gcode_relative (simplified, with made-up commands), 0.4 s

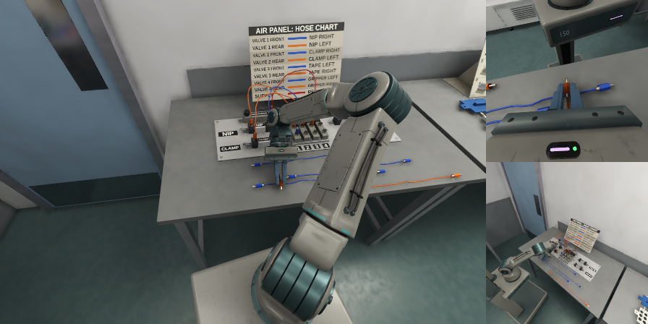R 378 -131 26, -73 21 -65, 29 96 -1, 12. Base. Camera -2 127 657, 61 -19 -77, -30 -96 0

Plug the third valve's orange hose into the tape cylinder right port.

G91 G1 X17.9 Y-51.9 Z75.2 A-2.9 B-9.4 C0.9 S0.0
